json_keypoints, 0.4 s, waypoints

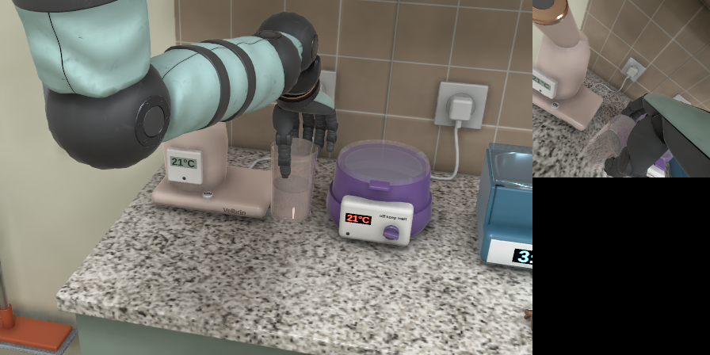R 317 366 144, 0 -1 -100, 56 83 -1, 59, tips 15 11 124, 24 85 125, 5 86 126, -14 79 122, -35 80 110. Base. Camera 10 -493 594, 26 84 -47, 96 -29 2
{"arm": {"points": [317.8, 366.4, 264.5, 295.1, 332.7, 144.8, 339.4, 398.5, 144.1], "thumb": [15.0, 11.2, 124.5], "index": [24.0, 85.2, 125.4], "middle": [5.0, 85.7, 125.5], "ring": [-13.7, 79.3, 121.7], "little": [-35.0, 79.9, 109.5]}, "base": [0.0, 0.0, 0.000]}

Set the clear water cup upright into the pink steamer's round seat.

{"arm": {"points": [300.7, 446.6, 263.9, 290.7, 415.7, 143.9, 310.7, 477.1, 143.9], "thumb": [16.8, 28.2, 122.5], "index": [23.0, 75.2, 125.4], "middle": [5.0, 78.8, 124.6], "ring": [-14.0, 79.6, 121.7], "little": [-34.6, 79.9, 109.5]}, "base": [0.0, 0.2, 0.000]}
